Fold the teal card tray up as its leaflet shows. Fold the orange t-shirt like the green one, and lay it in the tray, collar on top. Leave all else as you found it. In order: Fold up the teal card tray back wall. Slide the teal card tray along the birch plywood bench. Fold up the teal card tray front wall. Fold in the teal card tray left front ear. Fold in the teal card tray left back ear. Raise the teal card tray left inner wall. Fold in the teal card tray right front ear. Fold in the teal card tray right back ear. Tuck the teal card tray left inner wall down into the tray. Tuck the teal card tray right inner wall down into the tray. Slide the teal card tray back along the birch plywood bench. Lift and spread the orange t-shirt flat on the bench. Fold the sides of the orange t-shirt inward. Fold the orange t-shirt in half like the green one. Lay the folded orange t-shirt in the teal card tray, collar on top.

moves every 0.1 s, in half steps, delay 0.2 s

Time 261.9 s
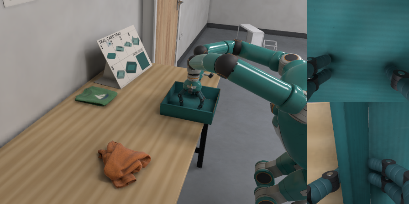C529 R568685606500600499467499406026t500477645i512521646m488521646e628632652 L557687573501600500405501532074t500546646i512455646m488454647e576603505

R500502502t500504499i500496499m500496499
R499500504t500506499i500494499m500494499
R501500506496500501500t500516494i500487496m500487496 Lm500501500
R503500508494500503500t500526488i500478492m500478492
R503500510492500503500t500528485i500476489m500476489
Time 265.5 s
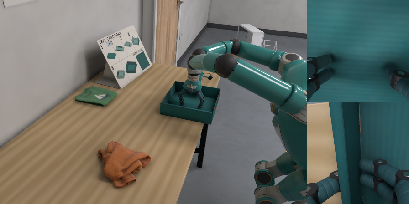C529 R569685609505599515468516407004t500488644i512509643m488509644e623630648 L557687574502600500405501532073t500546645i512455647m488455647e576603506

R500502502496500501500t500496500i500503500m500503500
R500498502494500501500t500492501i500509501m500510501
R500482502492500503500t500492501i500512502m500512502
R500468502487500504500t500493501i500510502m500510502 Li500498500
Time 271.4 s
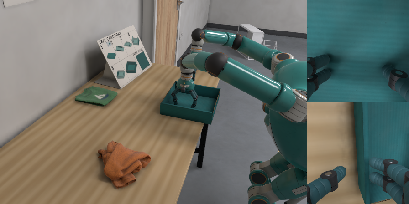C529 R562667618493597478468477408031t500475645i512524647m488524647e632627664 L548687576501600500405501532074t500543645i512451646m488452646e567603508

Li500504501m500503501 B511501500
Li500506501m500506501 B511500500
Li500507501m500507501 B511500500
Li500508501m500509501 B511500500
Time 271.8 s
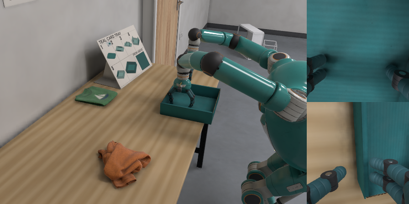C529 R557667619493597478468477408031t500475645i512524647m488524647e627627665 L544687577501600500405501532082t500548645i512449646m488447646e563603509

Li500508501m500509501 B510500500
Lt500499501i500509501m500509501 B510500500
Lm500510500 B510500500
Lt500498500i500508500m500509500 B510500500
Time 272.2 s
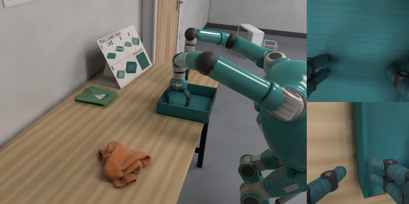C529 R553667620493597478468477408031t500475645i512524647m488524647e623627667 L539687579502600500405501532081t500549645i512452647m488451647e558603511

Lt500498500 B509500500
Li500508500m500505500 B508500500
Lt500498500 B508500500
Lm500504500 B507500500
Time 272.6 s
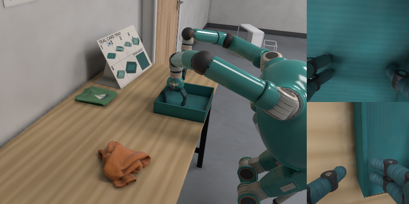C529 R549667622493597478468477408031t500475645i512524647m488524647e619627668 L535687580501600500405501532075t500548646i512455647m488457647e554603512

Lt500498499 B507500500
Lm500502500 B506500500
Li500504501 B505500500
Li500503501m500500501 B504500500
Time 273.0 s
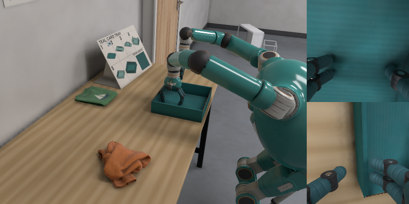C529 R546667622493597478468477408031t500475645i512524647m488524647e616627669 L532687581501600500405501532070t500545645i512457646m488458646e551603513

B503500500
Li500502501m500499501 B502500500
Lt500502500 B502500500
Li500502500m500499500
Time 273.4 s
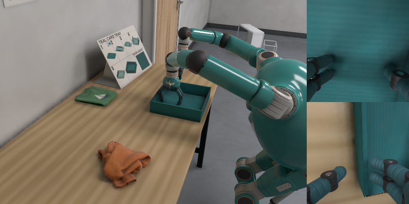C529 R544667623493597478468477408031t500475645i512524647m488524647e614627669 L531687581502600500405502532070t500544645i512457647m488457647e549603514

Lt500503501m500499500
Lm500498500 B502500500
B504500500
B505500500
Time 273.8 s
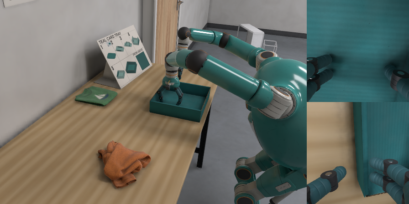C529 R544667623493597478468477408031t500475645i512524647m488524647e613627670 L530687582501600500405501532072t500546646i512456647m488457647e549603514

B506500500
Lm500498501 B508500500
B509501500
Lt500501499 B510501500
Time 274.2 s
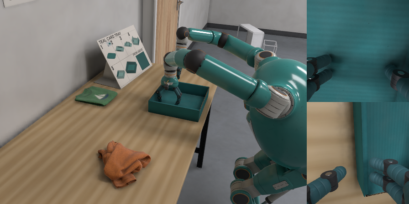C529 R542667624493597478468477408031t500475645i512524647m488524647e612627670 L528687582501600500405501532073t500546646i512455646m488456646e547603514

B510500500
Li500503500m500498500 B510500501
B510500501
B510500500
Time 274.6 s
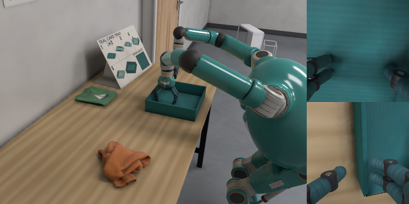C529 R537667625493597478468477408031t500475645i512524647m488524647e607627671 L524687583501600500405501532073t500545646i512455647m488456647e543603515

Lt500502500i500502501m500497501 B509500500
B508500500
B508500500
B507500500
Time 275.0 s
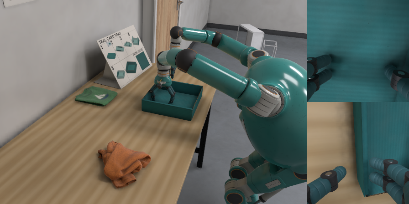C529 R533667626493597478468477408031t500475645i512524647m488524647e603627672 L520687584501600500405501532073t500546645i512455646m488455646e539603516

B505500500
Lt500502499 B503500500
hold
B501500500
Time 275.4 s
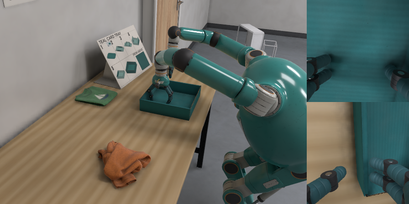C529 R531667627493597478468477408031t500475645i512524647m488524647e600627673 L517687585501600500405501532074t500546646i512454647m488455647e536603517

Li500503500 B503500500
Lt500503500m500497500 B506500500
Li500503500 B508500500
Lt500503500 B508500500
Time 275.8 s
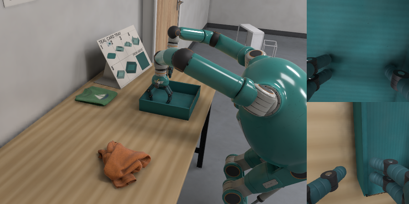C529 R530667627493597478468477408031t500475645i512524647m488524647e600627673 L517687586501600500405501532073t500546645i512455647m488455647e535603518

Lt500502500 B507500500
B506500500
Lt500501500
hold
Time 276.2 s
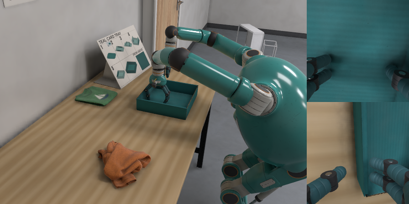C529 R527667628493597478468477408031t500475645i512524647m488524647e596627674 L513687587501600500405501532075t500547645i512455646m488455647e532603518

hold
hold
Lt500500499
Lt500499500
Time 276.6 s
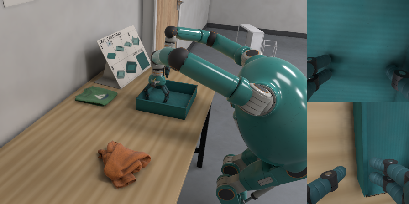C529 R526667628493597478468477408031t500475645i512524647m488524647e596627675 L513687587501600500405501532074t500546645i512455646m488455646e531603519

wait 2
L496494501500500500500
L491488505
L483490508i500501500m500501500
L477496509i500498500
L470498510m500502500
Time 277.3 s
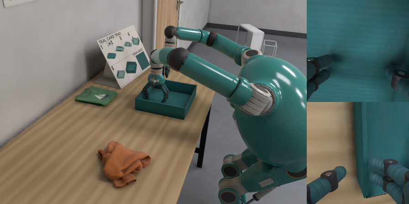C529 R526667628493597478468477408031t500475645i512524647m488524647e596627675 L511685587501600500405501532074t500546645i512457647m488453647e532603519

L468500512
L468502510
L470500510
L470500510
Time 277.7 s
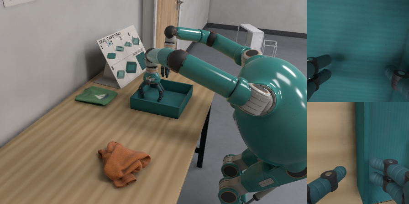C529 R526667628493597478468477408031t500475645i512524647m488524647e596627675 L505685590501600500405501532074t500546645i512456647m488454647e532606522

L471502508
L481502506
hold
hold
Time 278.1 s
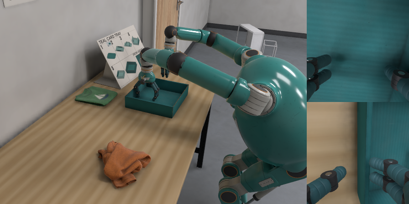C529 R526667628493597478468477408031t500475645i512524647m488524647e596627675 L499685592501600500405501532074t500546645i512455647m488455647e532610526

hold
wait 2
L515474492t500492500i500505500m500508500
L528452484500502500500t500488500i500509500m500512500
L527450479498514498500t500488500i500512500m500512500
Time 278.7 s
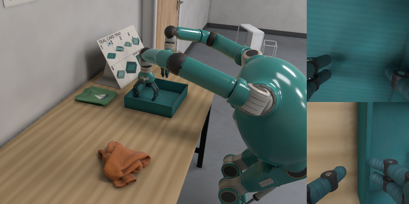C529 R526667628493597478468477408031t500475645i512524647m488524647e596627675 L499685591501600500405501532074t500546645i512455647m488455647e532611527

L519464478496528497500t500497500i500503500m500502500
L513468480494534497500t500486497i500512498m500511498
L511468481494534497500t500493500i500506500m500507500
L511466481494534497500t500497500i500503500m500503500
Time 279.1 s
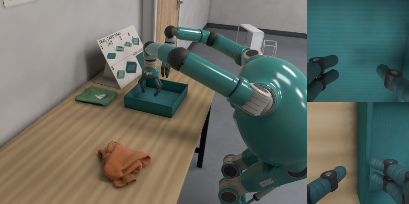C529 R526667628493597478468477408031t500475645i512524647m488524647e596627675 L504675587502600498411502545053t500535646i512464647m488465647e532603521

L511470481494534497500t500490498i500509499m500509499
L506480483494534497500t500498500i500503500m500503500
L502492484494534497500t500497500i500504500m500505500
L500498484495534495500t500496500i500504500m500504500
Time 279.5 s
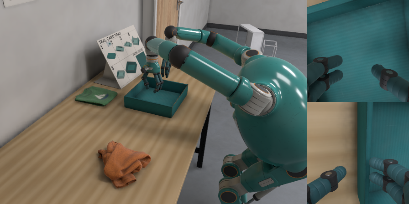C529 R526667628493597478468477408031t500475645i512524647m488524647e596627675 L506668583502600494425506566034t500525644i512473646m488474646e532600518

L498498484495534495500t500484495i500513497m500513497e501498494
L498496484496536497500t500498500i500502500m500502500e501494494
L500496484496536499500t500506502i500498501m500497501
L500496484494534497500
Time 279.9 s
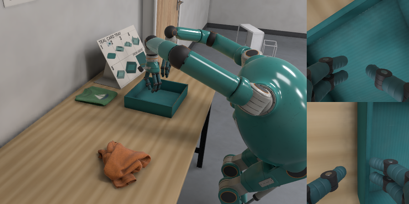C529 R526667628493597478468477408031t500475645i512524647m488524647e596627675 L506667579503599490445510583017t500516642i512481645m488482645e532600516

L500496484494534497500t500506502
L500498484494534497500
L500498484496534497500
L500496484496534497500
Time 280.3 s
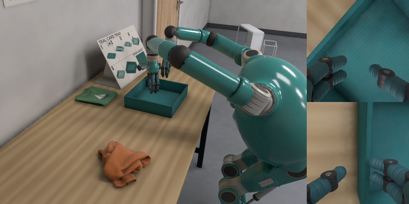C529 R526667628493597478468477408031t500475645i512524647m488524647e596627675 L506666575501599486469514594031t500525646i512477647m488477647e532599515

L500496484494534497500
L500498484494534497500
L500498484494534497500
L500496484494534497500
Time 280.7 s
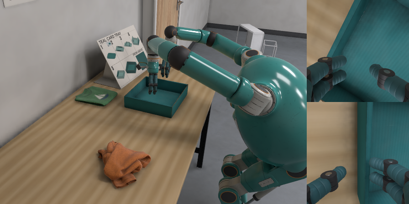C529 R526667628493597478468477408031t500475645i512524647m488524647e596627675 L506666572499598482495518598031t500525646i512476647m488476647e531599512

L500498484496534497500
L498506484496534497500
L496514483496530497500
L497512490496518499500e499500494
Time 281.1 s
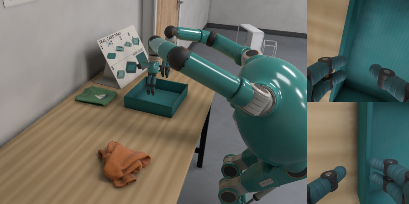C529 R526667628493597478468477408031t500475645i512524647m488524647e596627675 L506665568496598480521520596031t500525646i512476647m488476647e531599510

L499504496498506500500e504492501
Le502496500
hold
hold
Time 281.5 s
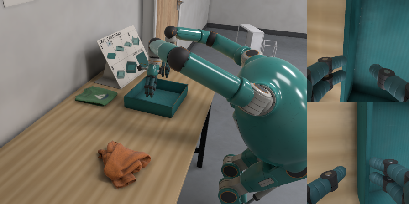C529 R526667628493597478468477408031t500475645i512524647m488524647e596627675 L505667566494598479532522592031t500525646i512476647m488476647e531599508

L500508500500502500500
L500516498500506500500
L501520496500508500500
L501518496500508500500
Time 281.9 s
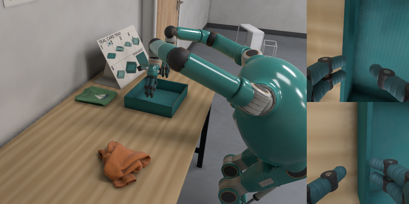C529 R526667628493597478468477408031t500475645i512524647m488524647e596627675 L505668566494598479533522592031t500525646i512476647m488476647e530599508

L500514498
L500512500
L500512500
L500512500
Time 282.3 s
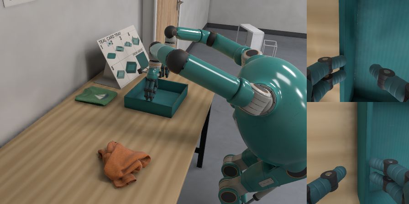C529 R526667628493597478468477408031t500475645i512524647m488524647e596627675 L505672566493598479537522590031t500525646i512476647m488476647e529601507

L500516500
L500518500
L500520500
hold
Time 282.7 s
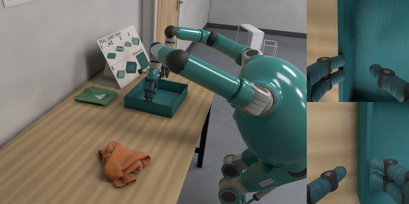C529 R526667628493597478468477408031t500475645i512524647m488524647e596627675 L505672566492597479537523590032t500525646i512475646m488475646e529601507

Li500502501m500502501
L498518498
hold
L498516498i500502501m500502501
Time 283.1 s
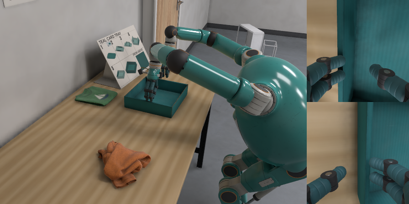C529 R526667628493597478468477408031t500475645i512524647m488524647e596627675 L506672566492597478537523590033t500525646i512475646m488475646e529601508

L500500498m500502501
L498482500i500502501
L490462503504500499500
L479448507506502499500i500500499
L474448511506502499500m500499499
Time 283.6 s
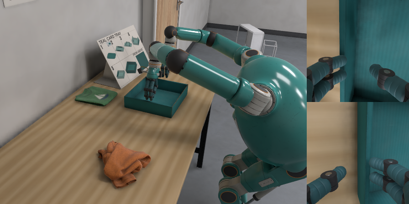C529 R526667628493597478468477408031t500475645i512524647m488524647e596627675 L505670566493597479537523590031t500525646i512477647m488477647e529601508

L474450511
L474448511504500501500i500499500
L476452511504500501500
L485470506
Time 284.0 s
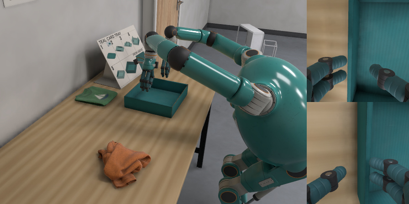C529 R526667628493597478468477408031t500475645i512524647m488524647e596627675 L499659568493598482538519591031t500525646i512477646m488476646e531598509

hold
hold
L500500500502500500500
hold
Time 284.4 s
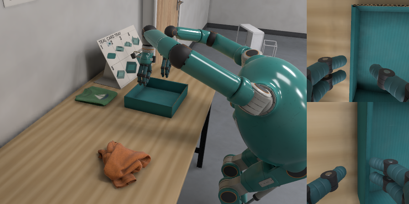C529 R526667628493597478468477408031t500475645i512524647m488524647e596627675 L497653569493598484538518591031t500525646i512477646m488476646e532597511

L500500500500500500500
R500498500 L502502498500498500500
R499486496 L513502494502486500500e503488490
R497472490 L526500489502474500500i500499500
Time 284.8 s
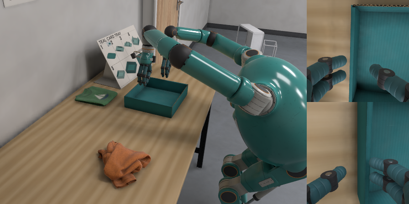C529 R526667628493597478468477408031t500475645i512524647m488524647e596627675 L497653569493599484538517591031t500525646i512477646m488476646e532597510

R498466488 L534498488504468503500
R496468487t500499500i500501500m500501500 L534500488504466503500t500501500m500499500
R494478481504500499500 L534502488504466501500
R492490471510498497500i500502500m500502500 L532502488504466501500
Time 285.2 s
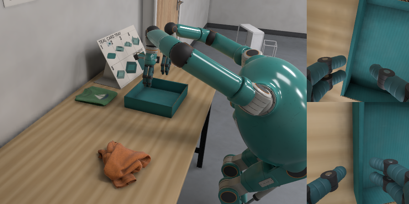C529 R526661626493597478468477408031t500475645i512524647m488524647e594625673 L503653567495599485519515597032t500525646i512476647m488476646e533594507

R491498464513498496500t500499500i500501500m500501500 L532500486504466501500
R491498464512498498500t500498500i500502500m500502500 L534500486504466501500i500499500
R492500467512498498500i500501500m500501500 L534500488504466503500
R492498467512498498500i500502500m500502500 L534500488504466503500t500501500m500499500
